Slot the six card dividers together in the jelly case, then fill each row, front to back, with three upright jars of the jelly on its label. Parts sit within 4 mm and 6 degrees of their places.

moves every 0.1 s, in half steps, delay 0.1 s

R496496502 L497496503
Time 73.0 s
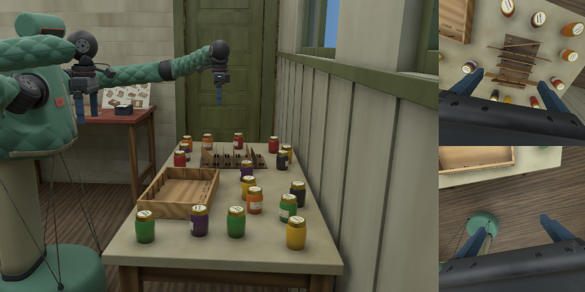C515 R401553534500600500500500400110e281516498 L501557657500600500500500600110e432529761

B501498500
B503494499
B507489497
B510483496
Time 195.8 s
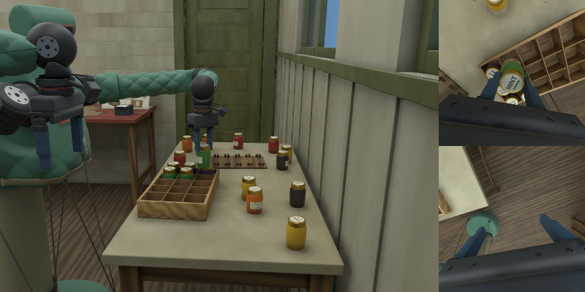C515 R423553433500600500487500401110e299516414 L487589576500600500427500432046e479537703

L498554501
L499558503
L499556503
L499548503
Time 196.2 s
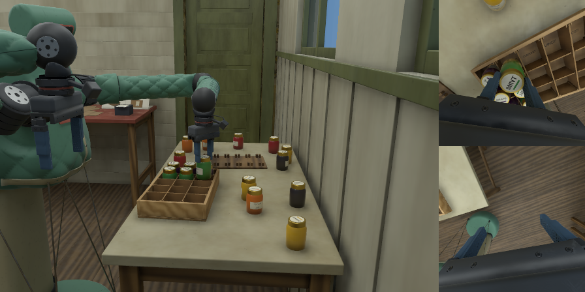C515 R423553433500600500487500401110e299516414 L487601576500600500427500432046e479544703

L496540502
L496528502
L499516503500500500524
L499506503
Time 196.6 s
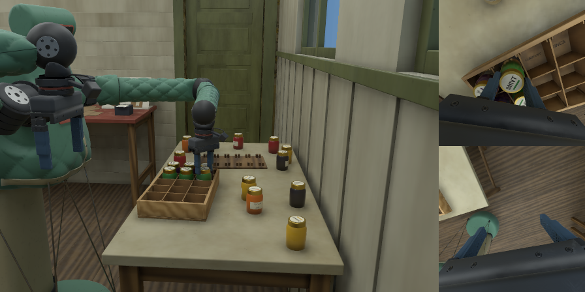C515 R423553433500600500487500401110e299516414 L487610576500600500427500432046e479548702

hold
hold
hold
hold
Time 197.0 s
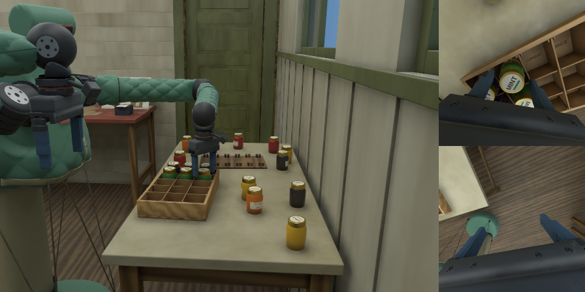C515 R423553433500600500487500401110e299516414 L487611576500600500427500432070e479549702

L498484501
L497468503e502484495
Re515510493 L493456510e500476500
L490456522
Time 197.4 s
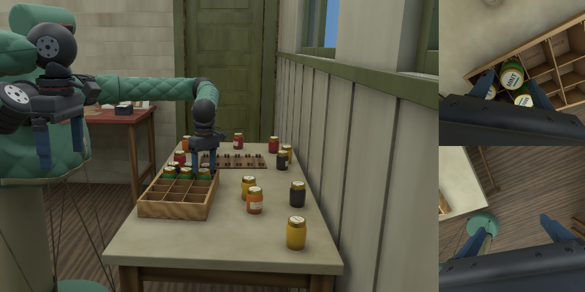C515 R423553433500600500487500401110e299515414 L487605577500600500427500432070e479545703

L480472548
L468486576
L458498593
L454498604
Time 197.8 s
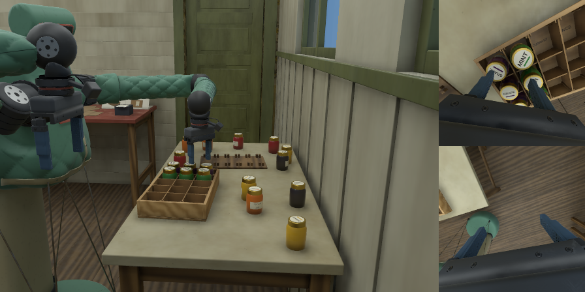C515 R423553433500600500487500401110e299516414 L481602591500600500427500432070e473544717

L453496606500500500500e452498594
L453498602e448498591
L455498601500500500500e441502594
L453498606e432502598
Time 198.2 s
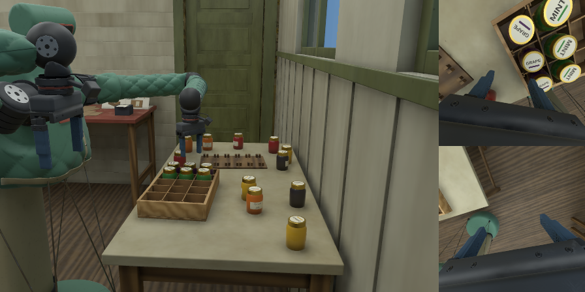C515 R423553433500600500487500401110e299515414 L471602614501600499427500432070e460543740

L455498605
L455498605
L459500590
L466498576
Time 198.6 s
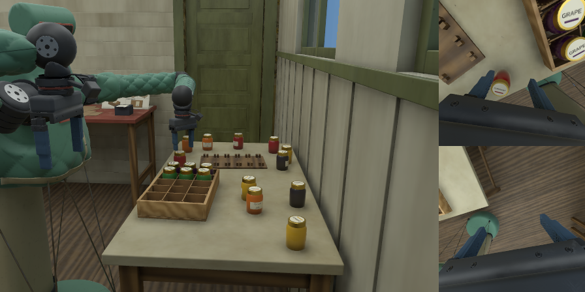C515 R423553433500600500487500401110e299515414 L461602635501600499427500432070e443544760

L477498552
L487498530
L493498514
hold
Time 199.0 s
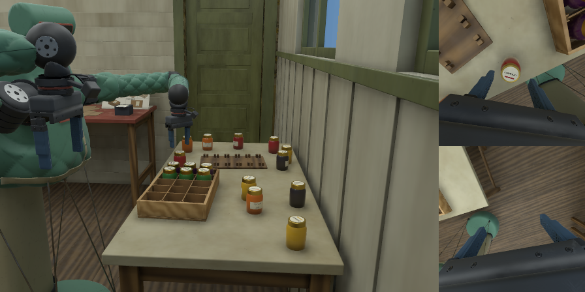C515 R423553433500600500487500401110e299515414 L458602643500600499427500432070e435545767

hold
hold
L499508503
L500522504e504502498
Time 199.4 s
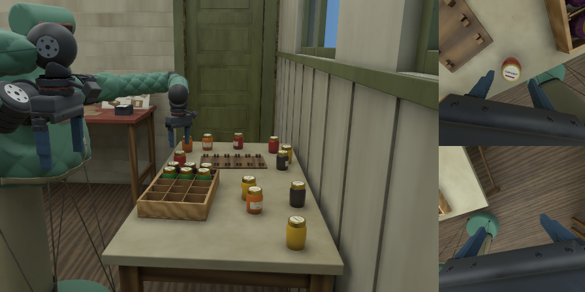C515 R423553433500600500487500401110e299515414 L458602643500600500427500432070e435545767

L500534504e503512497
Re513512494 L500540504e503520497
L499536503e505518496
L497524503e503514497
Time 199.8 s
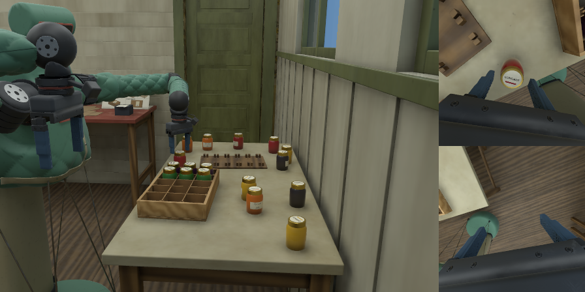C515 R423553433500600500487500401110e299516414 L458611643500600500427500432070e435548767

Re511508495 L498508501e505504496
hold
hold
L499494503499500498460
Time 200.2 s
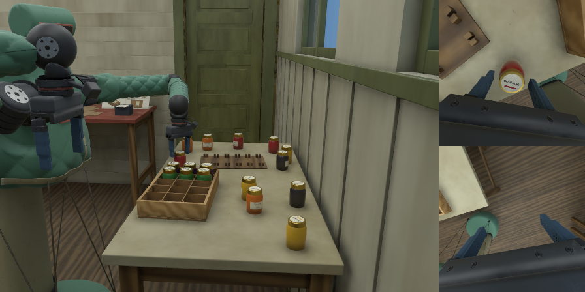C515 R423553433500600500487500401110e299516414 L458612643500600500427500432070e435548767

L497498503500500500460
L499498503500500500460
L499498503500500500460
L499498503500500500490
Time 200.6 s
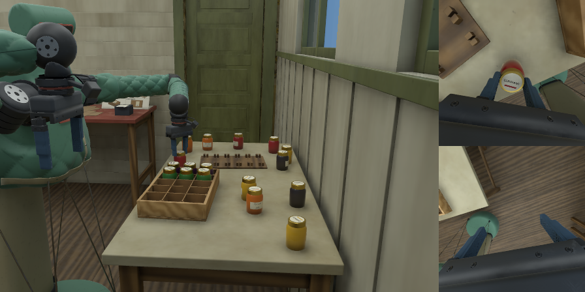C515 R423553433500600500487500401110e299516414 L458612643500600500427500432046e435548767

L499498503500500500490
L498498501500500500490
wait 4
L499484503
L498466501
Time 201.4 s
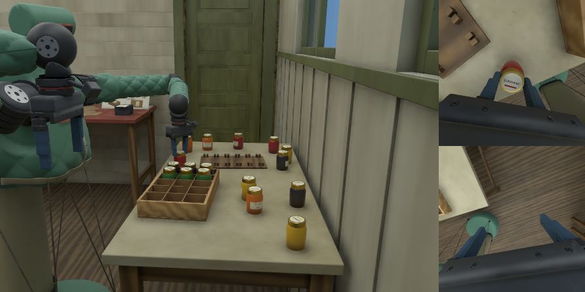C515 R423553433500600500487500401110e299516414 L458612643500600500427500432046e435548767

L498438496
L497414488
L495404469e535456469
L494414448
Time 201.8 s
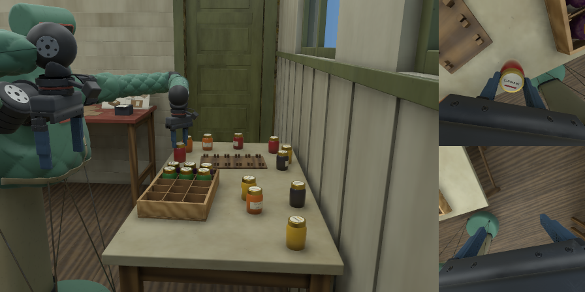C515 R423553433500600500487500401110e299516414 L458597641500600499427500431046e438541764

L494442424
L494468404
L492488394e592488396
L491494392e585490392
